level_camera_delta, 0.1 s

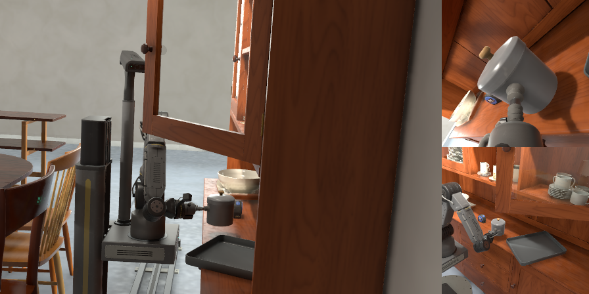R -13 506 1865, 93 2 36, 28 57 -77, 0. Base. Camera 1420, 1 15 99, 100 -6 0

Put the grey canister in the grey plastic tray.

R497490493501500498500 B500500500
